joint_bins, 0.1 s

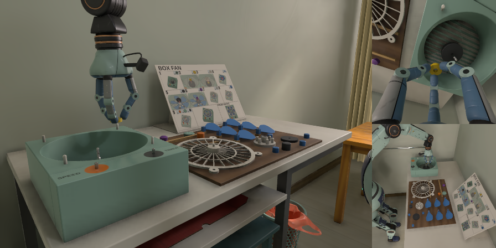R joints -33 48 70 -6 58 -46, 523 331 147, 1 -3 -100, 15 99 -3, 22, tips 0 -17 146, 20 10 147, -15 9 147. Torso joints 305. Base. Camera -43 586 255, 75 -62 -22, -64 -77 -2

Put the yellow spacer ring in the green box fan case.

123 133 121 128 130 133 12 128 128 128 128 128 128 128 128 128 128 128 128 128
